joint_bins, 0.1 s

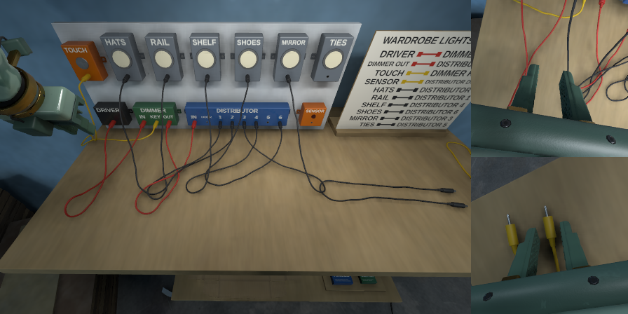R joints 74 59 -64 33 127 -143 -140, 381 -634 20, -48 10 -87, 21 98 -1, 26. L joints 137 67 -122 122 102 -81 79, 506 319 203, 52 1 -85, 0 -100 -1, 27. Torso joints 311. Base. Head 0 45. Camera 158 0 469, 71 0 -71, 0 -100 0

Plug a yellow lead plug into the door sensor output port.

126 130 128 132 129 128 129 61 128 128 128 128 128 128 128 61 128 128 128 128 128 128
